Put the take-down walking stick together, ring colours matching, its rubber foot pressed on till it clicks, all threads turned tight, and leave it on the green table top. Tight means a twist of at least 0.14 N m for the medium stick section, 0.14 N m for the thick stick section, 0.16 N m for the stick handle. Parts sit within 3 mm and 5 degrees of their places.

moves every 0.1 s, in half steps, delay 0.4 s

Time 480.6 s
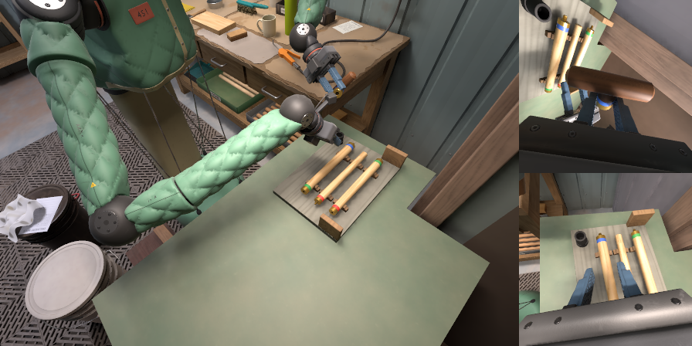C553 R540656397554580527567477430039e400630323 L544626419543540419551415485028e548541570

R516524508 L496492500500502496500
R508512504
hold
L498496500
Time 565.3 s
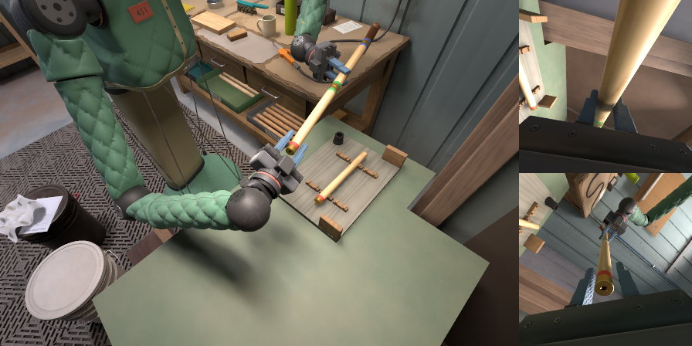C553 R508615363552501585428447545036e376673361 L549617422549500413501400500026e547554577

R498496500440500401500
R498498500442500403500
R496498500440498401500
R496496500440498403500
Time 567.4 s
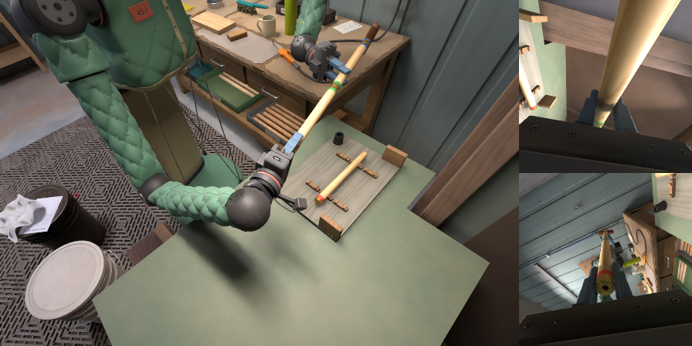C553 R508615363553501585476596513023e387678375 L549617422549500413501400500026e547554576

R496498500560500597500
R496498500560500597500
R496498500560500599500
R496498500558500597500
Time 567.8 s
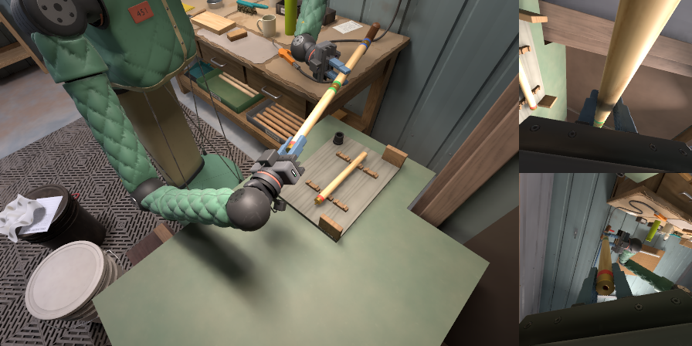C553 R508615363553501585423544547023e383677369 L549617422549500413501400500026e547554577

R496498500560500601500e487478462
R496498500560500597500
R496498500560500599500
R496496500560498599500
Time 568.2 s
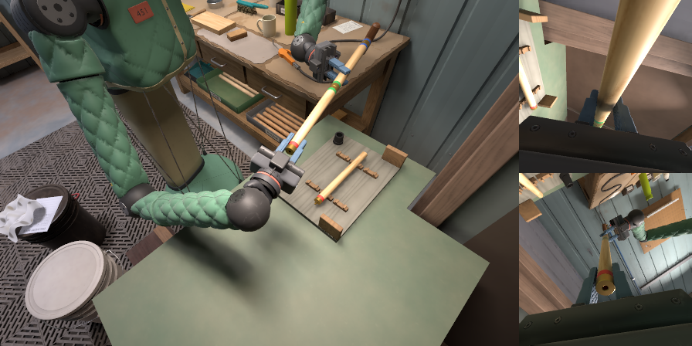C553 R508615363553500585421465550023e377674362 L549617422549500413501400500026e547554577

R496496500560498599500
R496496500560500599500
R496496500562500599500
R496496500562500597500
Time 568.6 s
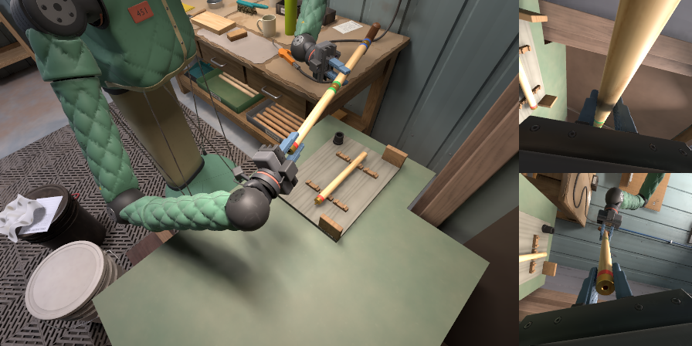C553 R508615363553501585470407520023e371670355 L549617422548500413501400500026e547554577

R498498500560500597500
R498498500560500597500
R496496500560500599500
R496496502560500599500
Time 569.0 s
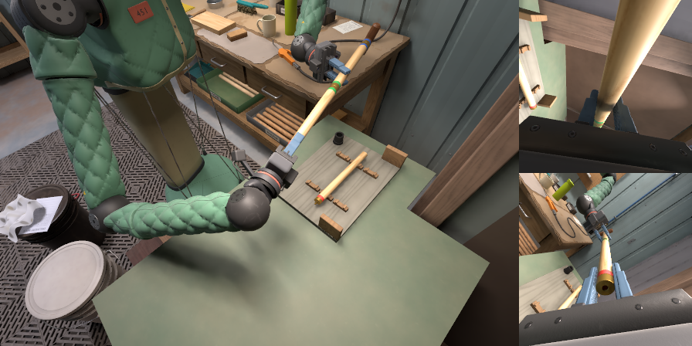C553 R508615363553501585540411477023e366663345 L549617422548500413501400501026e547554577

R496498502560500599500
R498498502560500599500
R498496500560500601500
R496496502558500599500
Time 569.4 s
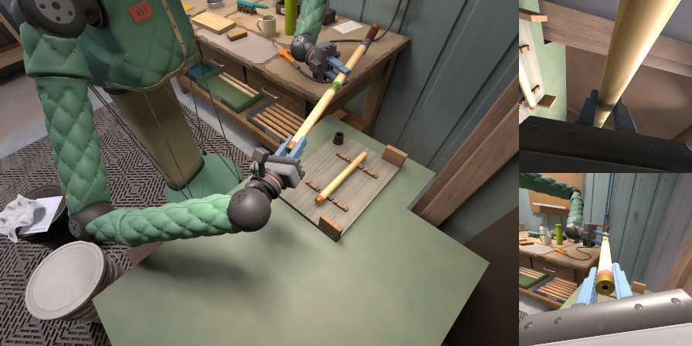C553 R508615362552501585582474449023e360655335 L549617422549500413501400501026e547554577

R496496502558498599500e497436450
R498498500548500579500e501442458
R498498500527500541500
hold
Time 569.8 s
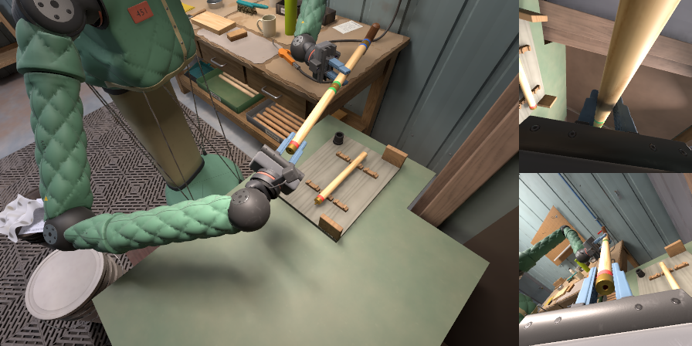C553 R508615363553500585571555456023e356644325 L549617422549500413501400500026e547554577

hold
hold
hold
hold
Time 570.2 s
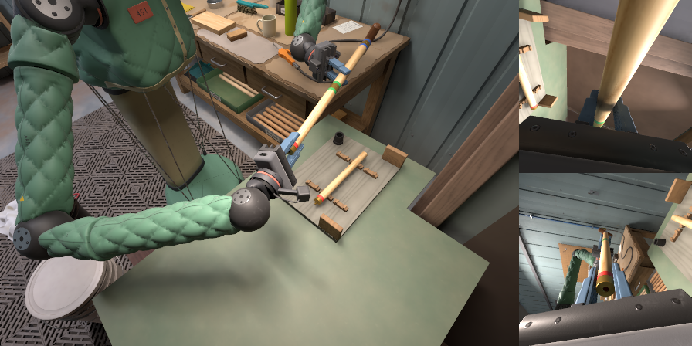C553 R508615362553501585531593479024e353633317 L548617421549501413501400500026e547554576

R500496502
hold
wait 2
L498496500500500498511
hold
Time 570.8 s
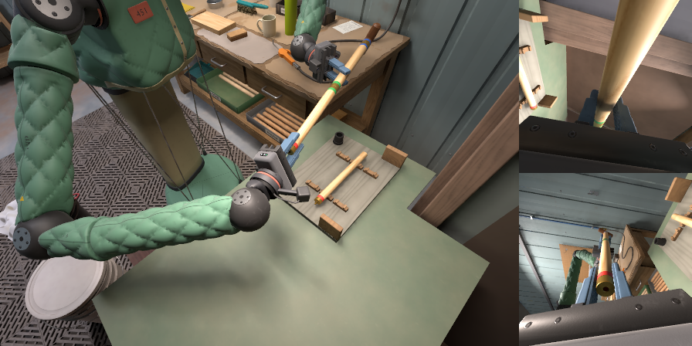C553 R508615362553501585531593479023e354634317 L549617421549501413501400500026e547554577

hold
hold
L498496502
hold
R504496512e520504502
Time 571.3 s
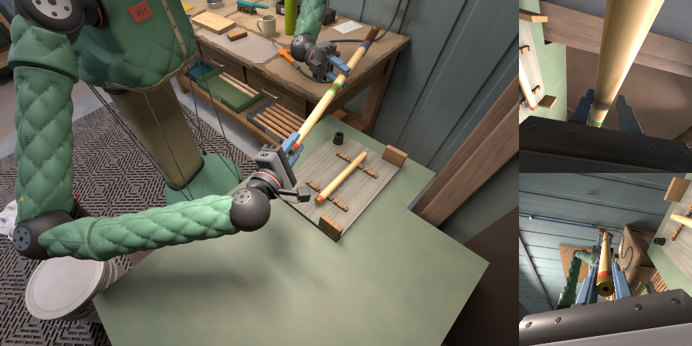C553 R508616362553502585530593479023e354633317 L549617421549501413501400500037e547554576

R513496528502498500500e528498499 L496494498498502498500
R525496549e542494497 L494492496498504498500
R537496565504500502500e552492497
R544498575e562492497
R544496577e566490497
R540496571504498500500e564494501
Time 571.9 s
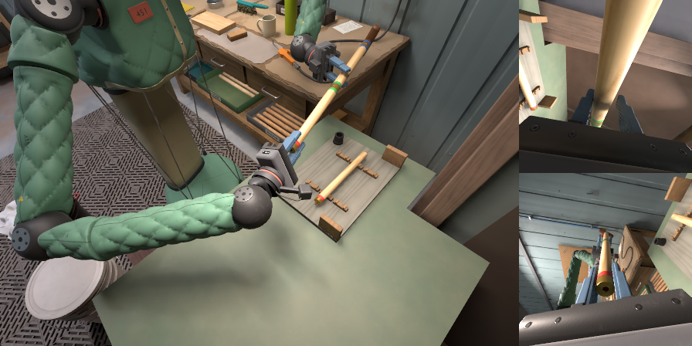C553 R509616365553502585530593479023e355632316 L548617421549500413500400500037e547554576

R531496557e556494503
R521496540
R506496518
L496496498500500500463
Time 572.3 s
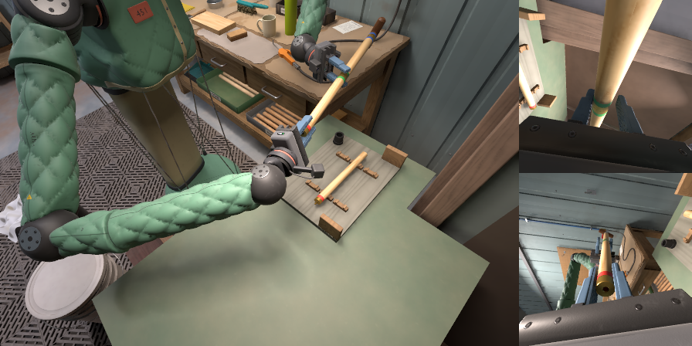C553 R518616379553502585528594480023e364628314 L548616421548500412500400500037e547554576

L498496498
hold
R498500502502500500500
hold
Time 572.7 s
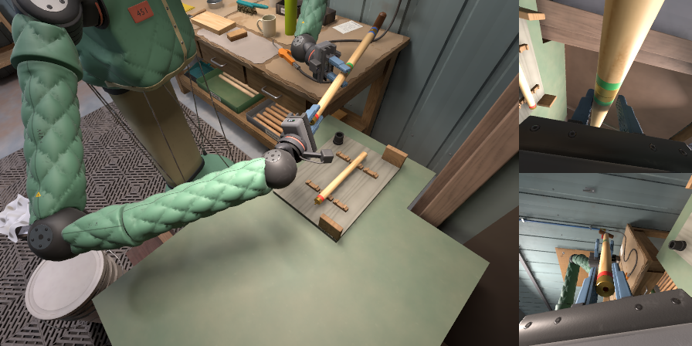C553 R523616387553502585528594480023e371626313 L548616421548499412500400501037e547554576

hold
hold
hold
hold
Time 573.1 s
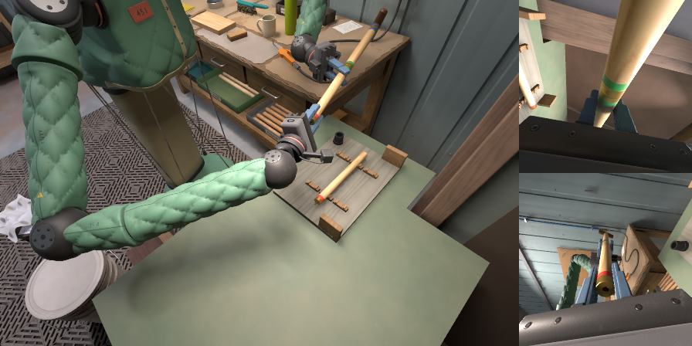C553 R523615387553501585528594481023e371627314 L548616421548500412500400500025e547554576

hold
R498498502500500500511
hold
hold
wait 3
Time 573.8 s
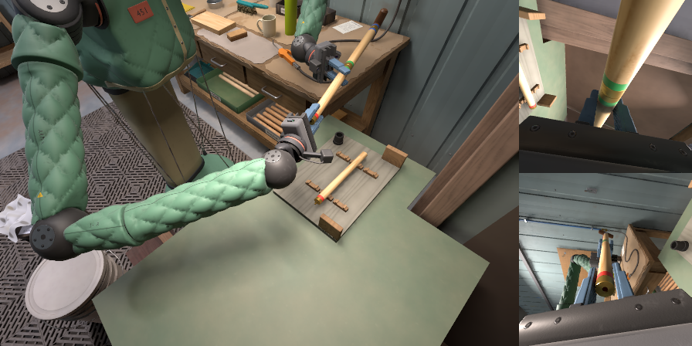C553 R523616387553501585528594482034e371627314 L548616421548499412500400501025e547554576

R492498492498500500500 L504496512
R486500478494498496500 L515496532
R481504470482498488500 L527498555
R483512470466498481500e500494496 L540498575e464524589
R491522476445494469500e510470484 L548496591e452528603
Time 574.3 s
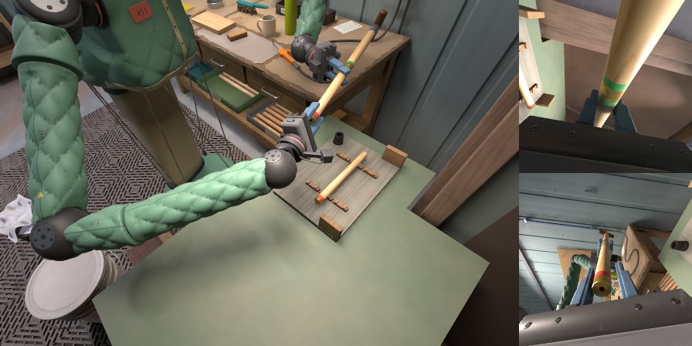C553 R523616387553501585528594482034e371627314 L548616421548499412501400502025e547555576

R502532486429488460500e528458479 L554498601502498498500
R510536494417480452500e542456483 L556498597
R514542498413472452500e550466489 L552500591504498498500
R514540496415466454500e556466493 L544498577e451518569
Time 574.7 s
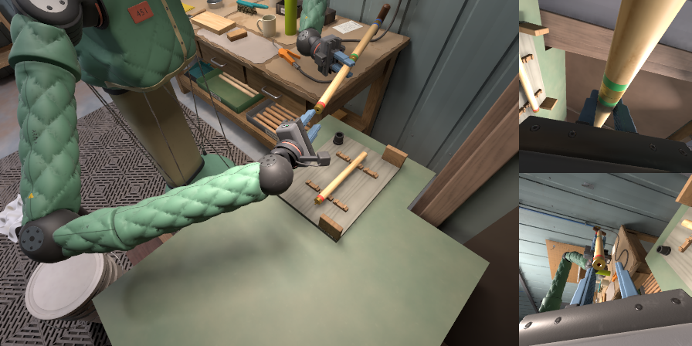C553 R520618381552511585538586466034e368625312 L555616433547499412501400501025e542557589

R512540496415458458500e558464493 L537498565e457522557
R510536496417450462500 L521498544
R510536494419444466500 L506496518
R510538492421438470500 L500496502
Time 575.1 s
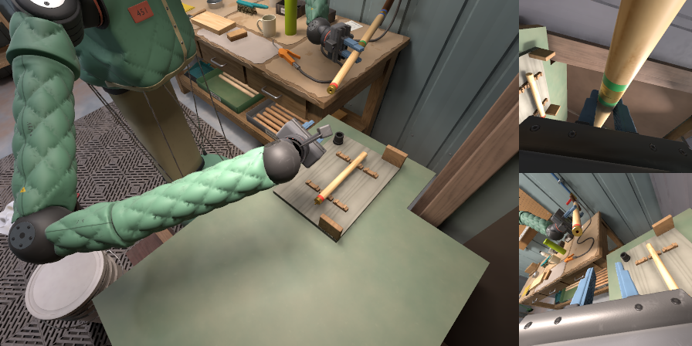C553 R523627380548542577569537437034e372616308 L566617453548499412500400501025e530559611

R510536492423434476500
R510534492428428482500e580460508
R508532492432424487500e580458510
R508530494436418493500e586458516
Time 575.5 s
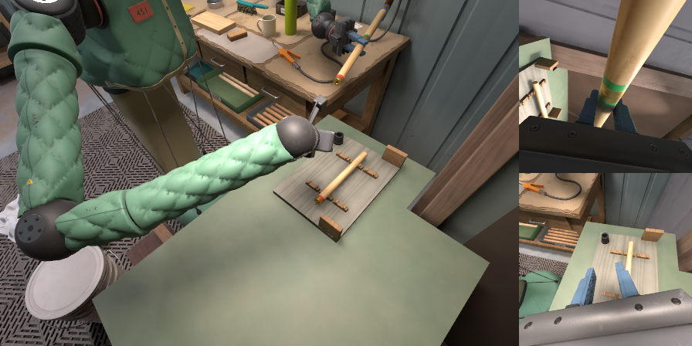C553 R526635379538571559591482463034e383609307 L571617460548499412500400501025e523562620

R506530494440416501500e591460522
R508530492444414507500e591460526
R508530490446412513500e595458532
R508528490450410521500e597458538
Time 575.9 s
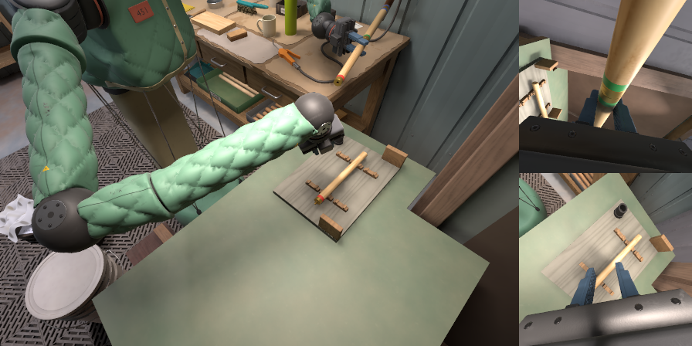C553 R528643377523592532590467529034e398600308 L571617460548499413500400501025e523562620

R508526492457410529500e595460542
R508526492461410537500e599462550
R506524492465412543500e597466556
R508522494469416547500e597464562
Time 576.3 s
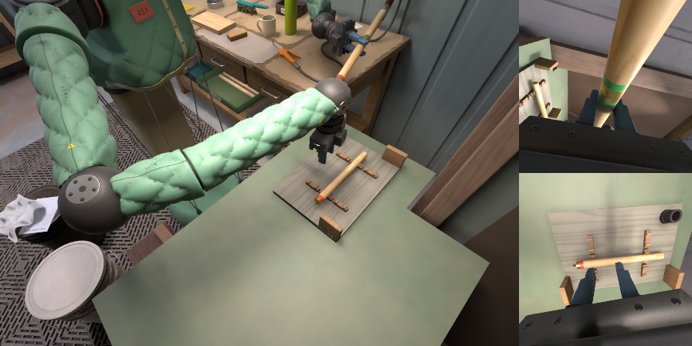C553 R531650375506600503553495585034e414591312 L571617460548499412500400501025e523562620

R506522492473418553500
R504526490479428552500
R500530484485444544500
R494534478491462532500
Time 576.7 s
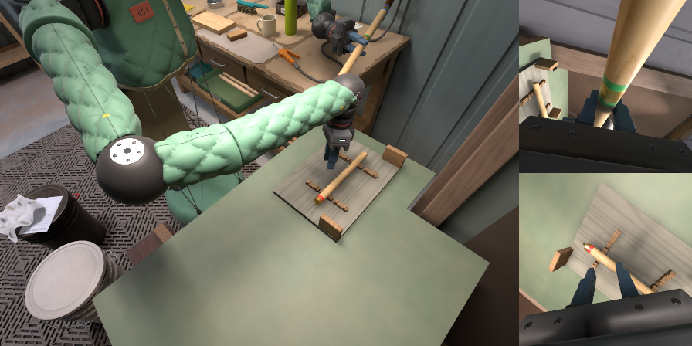C553 R533656374487595473488526596034e432582320 L571617460548499412500400501025e523562620

R487538474494480518500
R485536476496492508500
R486530478
R490520486
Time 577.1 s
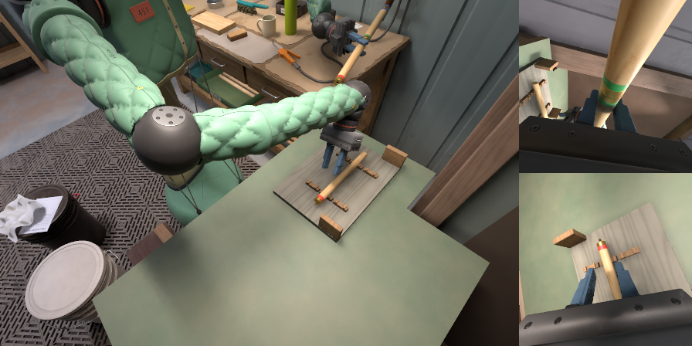C553 R534663371474583450438525574034e446577330 L571617460548499412501400501025e523562620

R494508494
hold
hold
hold
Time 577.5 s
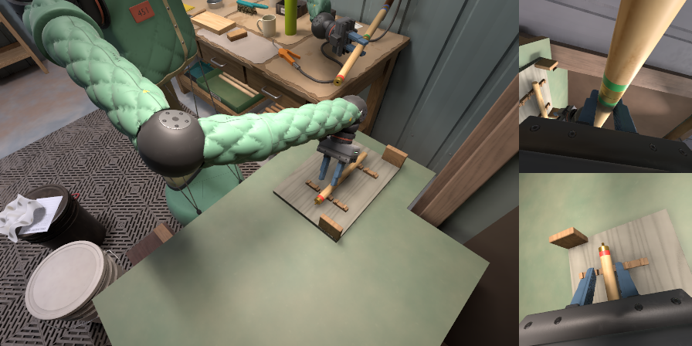C553 R532670366472580447432522570034e447580331 L571617460548499412500400501025e523562620

hold
R496498498
R496498496 L496492498
Re510500510
R496498498
hold
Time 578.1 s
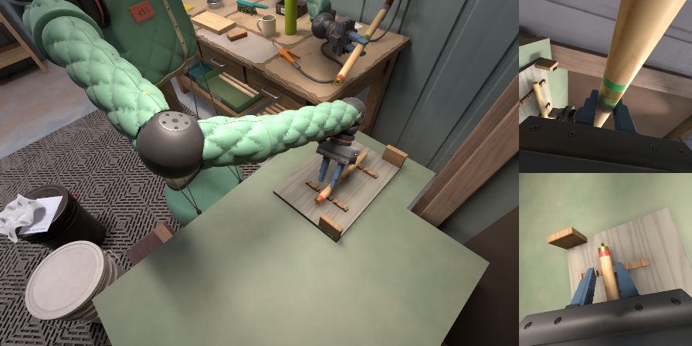C553 R532671366472580447432522570034e447580331 L571617460548499412500400501025e523562620

hold
R494504496502500498500
R490512492
R486522486
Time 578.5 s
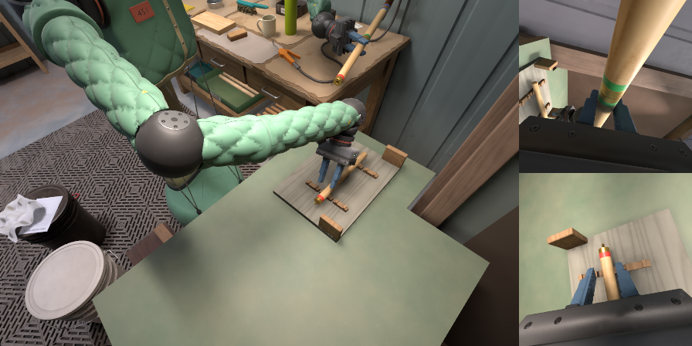C553 R531671365472580447432522570034e447579331 L571617460548499412500400501025e523562620

R486530480
R485532476
R488528480
R490518486
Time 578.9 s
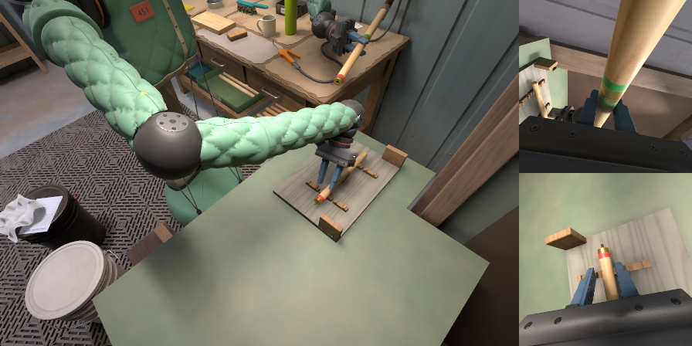C553 R531672365473581448432522570034e445580330 L571617460548499412500400501025e523562620

R492512490500500500466
R494504494
hold
hold
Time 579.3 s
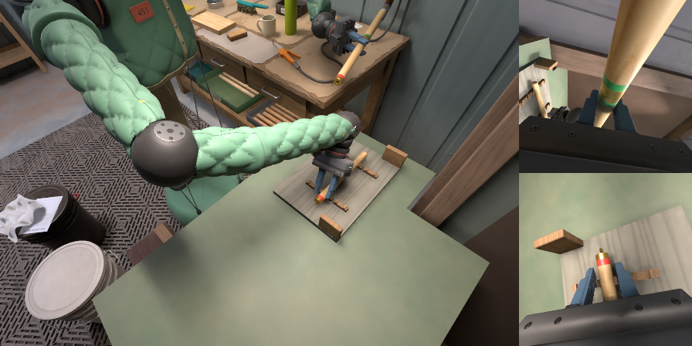C553 R528679360473581448432522570034e443584329 L571617460548499412500400501025e523562620

hold
hold
hold
hold
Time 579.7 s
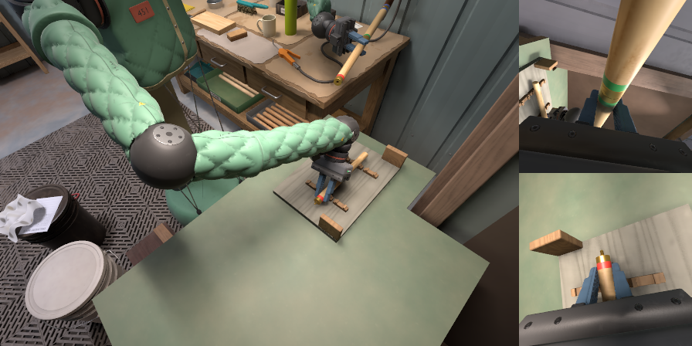C553 R528681359473581447432523570023e442584329 L571617460548499412500400501025e523562620

R496498502
R496484502
R496468502
R498450500e506476500
R498438498e508470500
R498428500e506464498
R496428502500496500500
R494418508498488500500
R492410514496480502500e512420502
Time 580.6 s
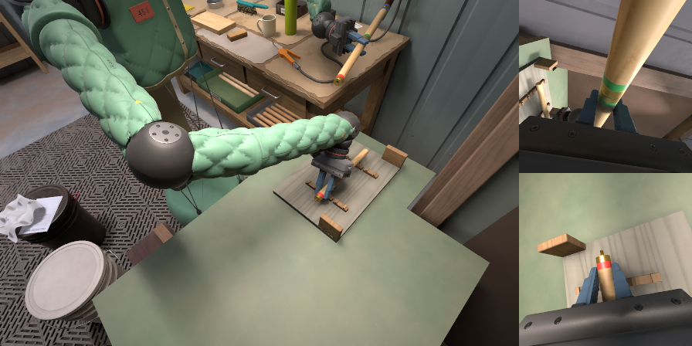C553 R528676359473581448432522570023e442581327 L571617460548499412500400501025e523562620

R490398522492468502500e516400506
R489390530488456502500e510400506
R487390536482446502500e506412508
R489388536478442502500
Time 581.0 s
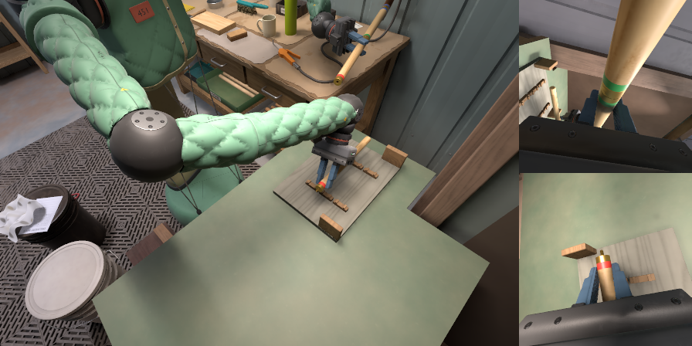C553 R527661360475580446429523567023e441572325 L571617460548499412500400501025e523562620

R491398534476442503500
R493404534472440503500
R495416534468444503500e509418524
R497424534466444501500e511418530
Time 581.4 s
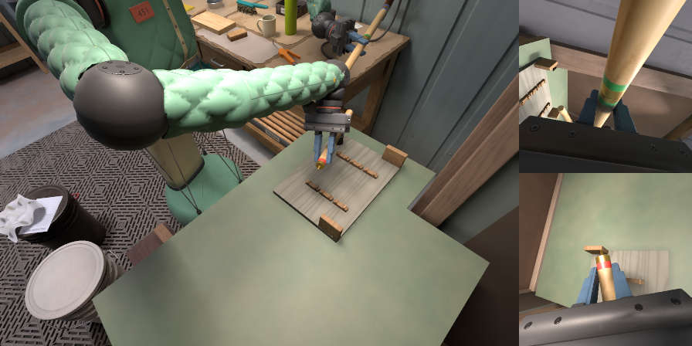C553 R526639366492575434412526540023e441550324 L571617460548499412500400501025e523562621

R499434530464448503500
R499440528460448505500
R501448528458448505500e507452524
R501458526460452507500
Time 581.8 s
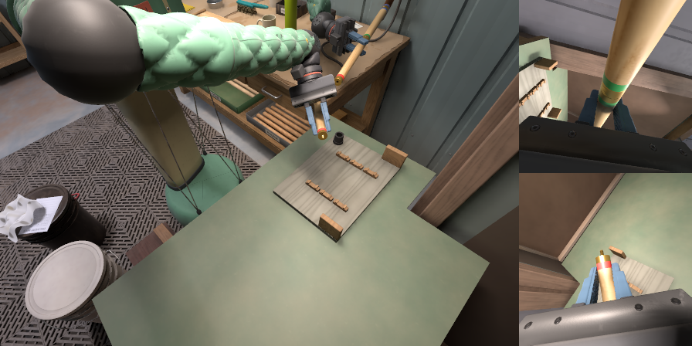C553 R524620373522560423404528494023e440532327 L571616460548499412500400501025e523562620

R502466522458452509500
R503472524456452509500
R503480524456454511500e507466526
R503486524454454515500e492502492
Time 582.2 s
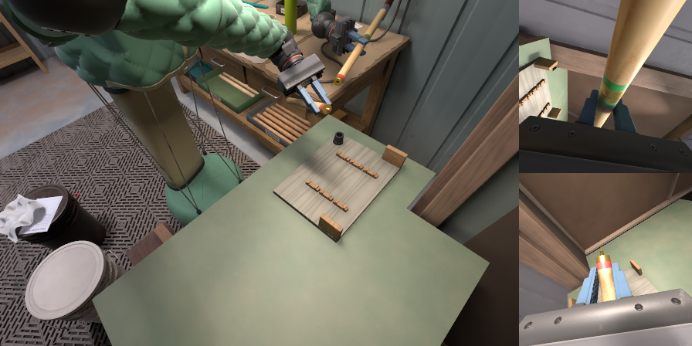C553 R525608380551539423414517452023e441517332 L571617460548499412500400501025e523562620

R504492522456456515500e479534462
R504498518456456517500e469546451 L496496496
R504504518456456517500e463548447
R504510520456454519500e457548447
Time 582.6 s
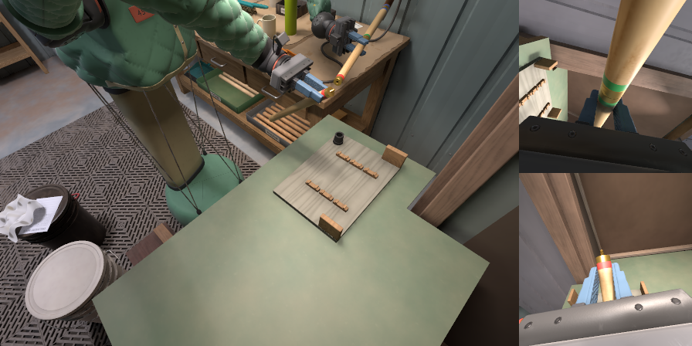C553 R526602385574520436436491424023e441505338 L571617460548499412500400501025e523562620

R504512520456456521500e451546445
R504518518454454523500e445548445
R504524516456456523500e445546447
R504528514459456525500e447542453
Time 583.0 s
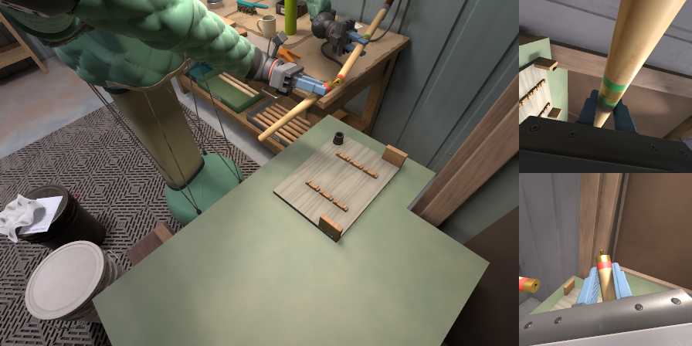C553 R528602389589513456465458416023e434512329 L571617460548499412500400501025e523562620

R504534512459456529500e451538461
R504534512461456529500e461528473
R506536518465460527500e482518486
R508532522470466523500e502508498
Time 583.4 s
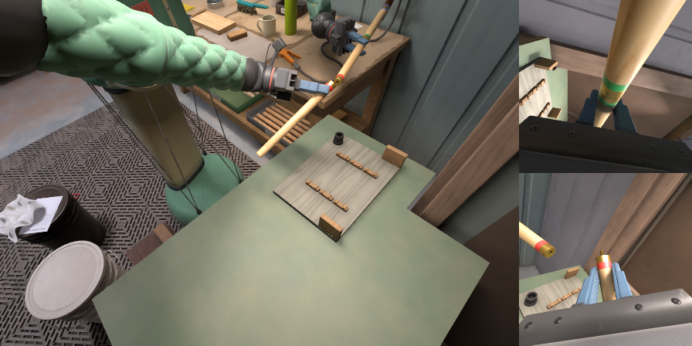C553 R529606394597518482499429429023e423520318 L571617460548499412500400501025e523562620

R515524530478474518500e522504510
R519514534486484512500e541494523
R519506534492492506500e547492527
R515500530e543496525
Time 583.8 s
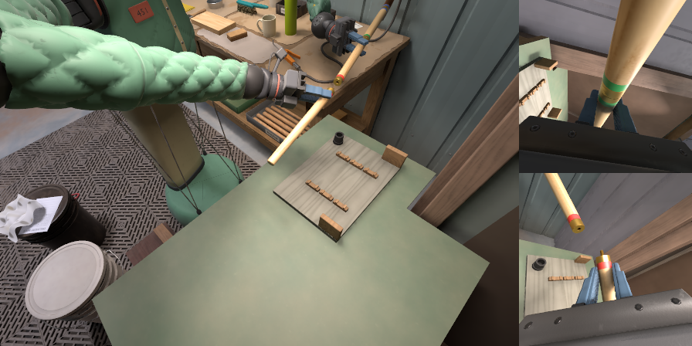C553 R531614397594534503532416457023e414525312 L571617460548499412500400501025e523562620

R506496518e528502515
Re514504506
R496496498500500500500
hold
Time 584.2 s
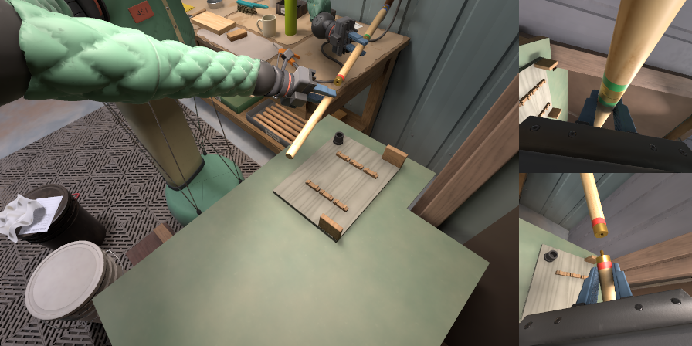C553 R535618404589544511545415472023e420524315 L571617460548499412501400501025e523562620

R498496500
R500492504498498502500
R502486506496494502500
R502486508
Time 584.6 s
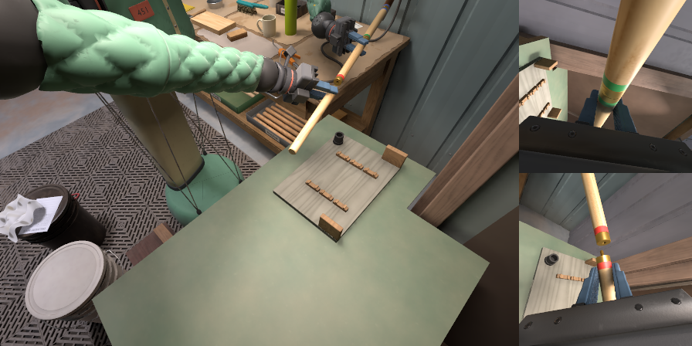C553 R536618406589544511545415473023e422524316 L571617460548499412500400501025e523562620

R500488508498494500500
R502490508
R502494506
R502498508
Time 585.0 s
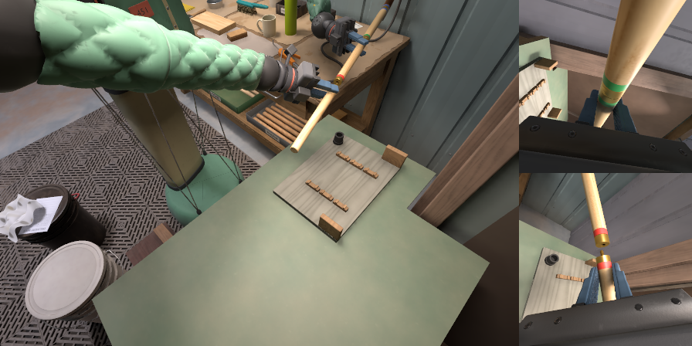C553 R537617407589545513547415475023e423521317 L571617460548499412501400501025e523562620

R502498508
R500496508
R498496506500500502500
R498496504508500514500
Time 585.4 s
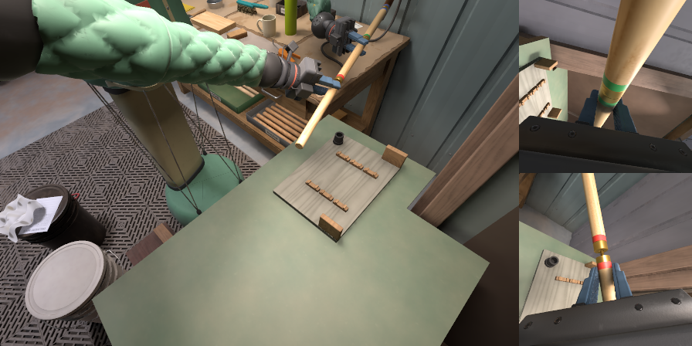C553 R538616408588545515547415476023e424520319 L571617460548499413500400501025e523562620

R496498502517500528500
R496500502519500536500
R496500504521500536500 L496496498504500498500
R496498504521500538500
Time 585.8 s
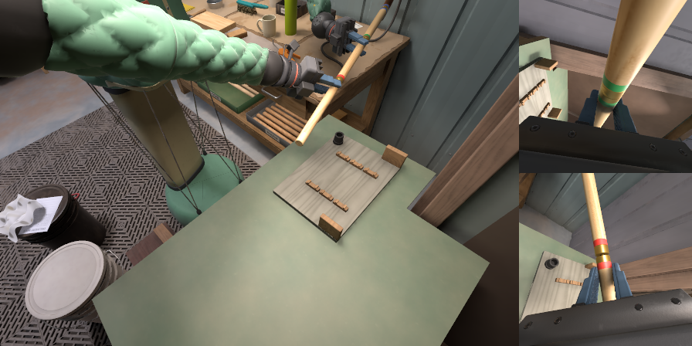C553 R539616410588545514548415476023e425519320 L571617460548499412501400501025e523562620

R494498502519500538500
R494498502519500538500
R494498502519500536500
R494496502515500528500e544424603
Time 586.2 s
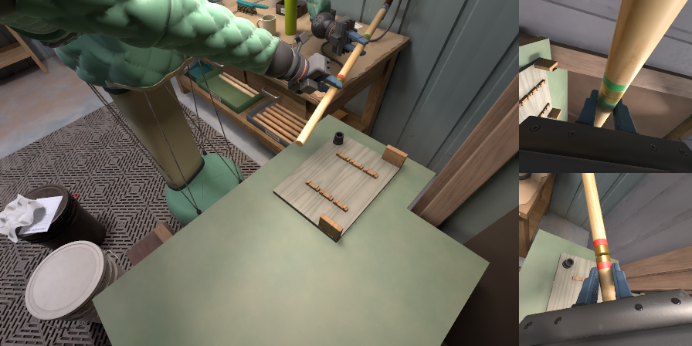C553 R539616410576561521564432466023e426506326 L571617460549499413500400501025e523562620

R496496502508498516500
hold
hold
R496496500
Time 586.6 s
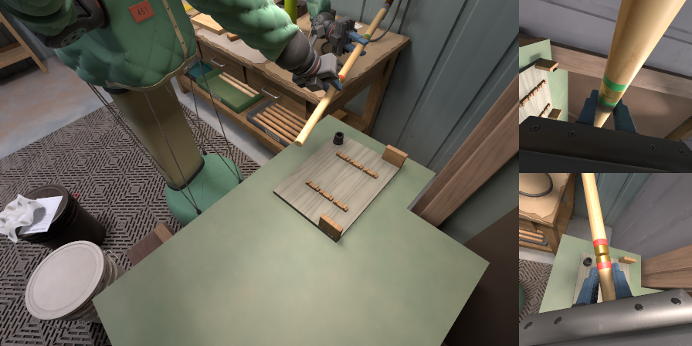C553 R538617410559575530579456457023e431485343 L571617460549499413500400501025e523562620

hold
hold
hold
hold
